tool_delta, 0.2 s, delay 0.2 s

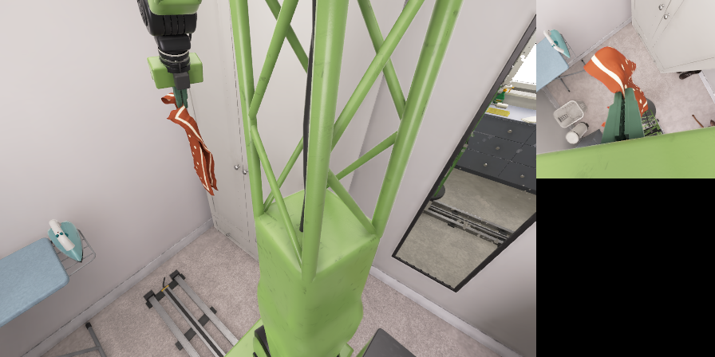R -236 250 617, -18 94 30, 86 0 51, 2. Base. Camera 1904, 0 63 78, 100 0 0

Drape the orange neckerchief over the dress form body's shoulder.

R501500501500500500498 B495499492
